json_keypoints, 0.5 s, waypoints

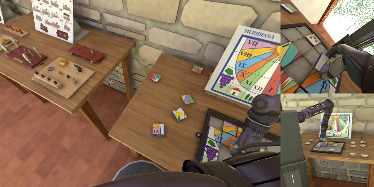R 144 -411 908, 0 0 -100, -87 49 0, 52, tips 13 5 104, 20 70 105, 5 71 106, -9 36 48, -18 35 44. Base. Camera 120 -16 1432, 55 -11 -83, -19 -98 0
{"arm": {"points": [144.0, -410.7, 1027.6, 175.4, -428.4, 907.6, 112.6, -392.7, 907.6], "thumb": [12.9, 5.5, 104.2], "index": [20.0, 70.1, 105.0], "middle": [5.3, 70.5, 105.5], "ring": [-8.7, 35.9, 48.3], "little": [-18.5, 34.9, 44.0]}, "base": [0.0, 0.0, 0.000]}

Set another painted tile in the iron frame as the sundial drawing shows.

{"arm": {"points": [144.3, -409.8, 1028.1, 168.7, -423.6, 908.0, 118.9, -395.5, 908.3], "thumb": [13.2, 13.7, 104.2], "index": [20.0, 66.0, 105.5], "middle": [5.3, 67.3, 105.2], "ring": [-8.0, 34.2, 49.0], "little": [-17.8, 34.9, 43.6]}, "base": [-1.6, -107.4, -0.117]}
